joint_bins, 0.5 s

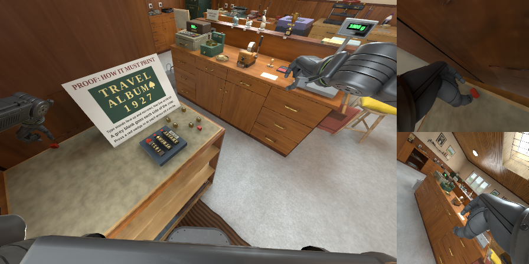R joints 119 72 -103 125 50 -61 65, 545 -266 316, 47 0 -88, 88 0 47, 19, tips 12 18 104, 13 61 105, 6 37 63, -9 34 55, -18 33 50. L joints 106 69 -132 59 72 -74 102, 448 688 76, 0 0 -100, 27 -96 0, 19, tips 13 -17 104, 13 -61 105, 5 -37 62, -8 -34 55, -18 -32 50. Torso joints 729. Base. Camera 131 5 536, 65 3 -76, 5 -100 0

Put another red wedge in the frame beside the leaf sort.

128 128 128 128 128 128 128 60 128 128 128 128 128 128 128 128 128 128 128 128 128 128 128 126 127 129 127 129 128 129 59 128 128 128 128 128 128 128 128 128 128 128 128 128 128 128 128 128 128 128
